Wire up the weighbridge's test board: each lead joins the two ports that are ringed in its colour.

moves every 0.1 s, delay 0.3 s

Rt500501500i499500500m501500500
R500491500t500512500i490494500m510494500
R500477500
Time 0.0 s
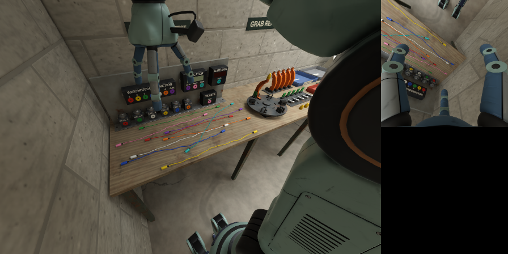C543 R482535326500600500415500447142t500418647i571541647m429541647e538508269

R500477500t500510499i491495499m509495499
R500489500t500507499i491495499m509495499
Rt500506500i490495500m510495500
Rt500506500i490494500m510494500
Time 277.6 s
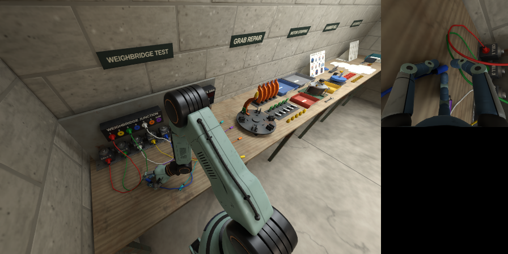C543 R442672326419558493464460584027t500479646i519511647m482510647e497549326

Rm494501502
Rt500500502i496497500m501498501
Rt500503501m503498501
Rt500504501i496497500m504498500
Rt500504500i496497500m504497500
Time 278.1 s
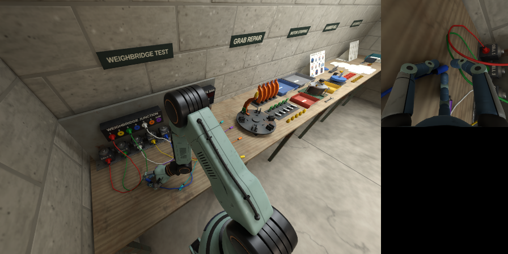C543 R442672326419558493464460584027t500479646i519511647m481511646e497549326

Rt500501500i496498499m503496499
Rt500504498i492496496m507493496
Rt500508497i489494494m512490493
hold
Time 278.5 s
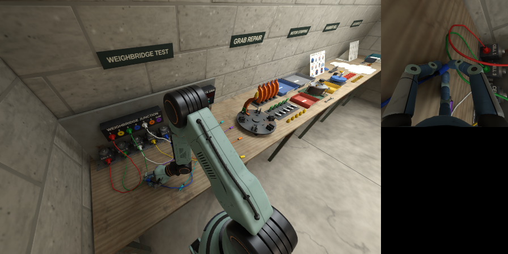C543 R441673326419558493464460584016t500485646i514508647m486511647e496550326

R500501501500500501500m510491494
R502500501500500503500
R504499500500500505500
R507498499500499507500
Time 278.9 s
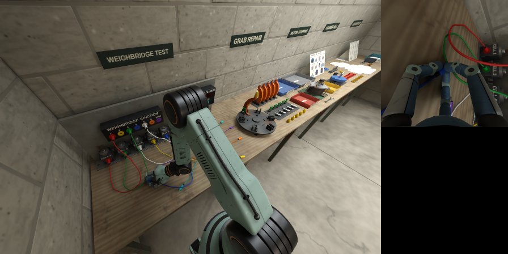C543 R441673326418557493465459584008t500487646i507504643m488511646e496550327

R511497498500498507500t500505498i500500501m506493497
R514496498499497506500
R515495498499496505500
R515494497500494503500
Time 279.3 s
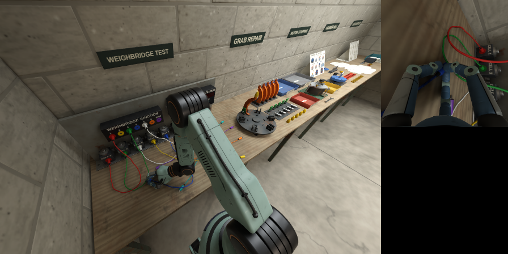C543 R444672326414550492467456584007t500486646i505503642m489511646e499554331

R514491497500493501500t500505498m505493497
R512487498500493500500t500504498i501501500m504493497
R509485499500493500500i502501501m503494498
R505490500t500503499i502502501
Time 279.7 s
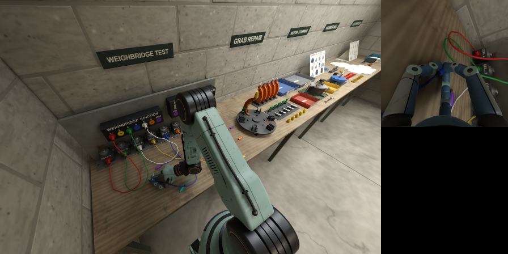C543 R450670325412546486464455582008t500486646i506503643m489511647e504554334

R502496500i502502501m502495498
hold
hold
R500493492500497499500m503495498
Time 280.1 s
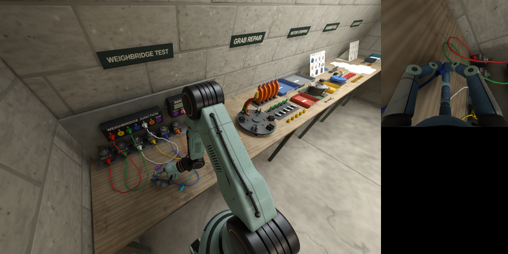C543 R453665324413545480458455579010t500485647i507505644m489510647e509549333

R501485484500495499500
R500480477500494499500
R498479472500493498500
R491479466501491497500
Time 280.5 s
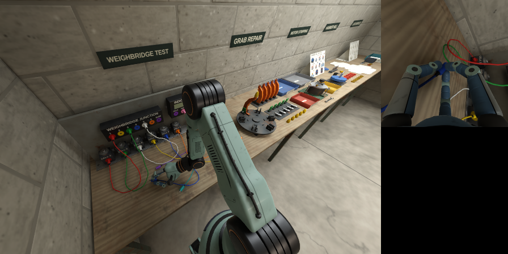C543 R453663322414546477456456578011t500485647i508505644m488510647e509548332

R483483461502490496500
R473495461502490495500
R465506465502492495500
R461514471503494494500
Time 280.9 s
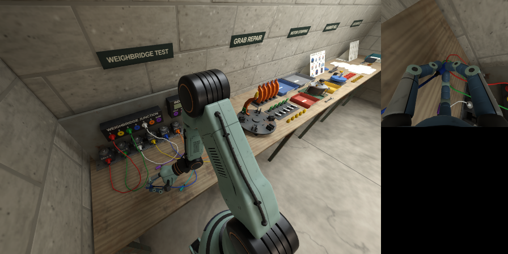C543 R451654309419549469446456572011t500485647i508505644m488510647e508538322

R462519476503495493500i500499500m504495498
R467521480503496493500t500504498i499499499m505495497
R472522485503497494500t500506498i498498499m506494497
R483523492503499496500i497498499
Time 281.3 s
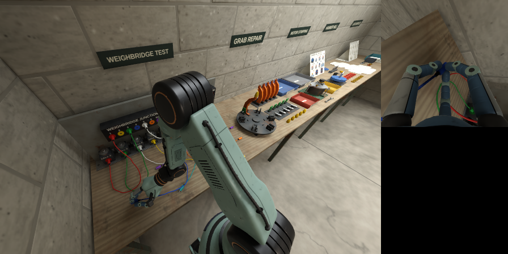C543 R437657294428558462434459563011t500486647i508505644m488510647e496535310

R492524497502500498500t500507497i497498499m506493496
R497520499t500505498i499499500m505493497
R499515500t500503498i502501501m502494498
R500508500500500500500
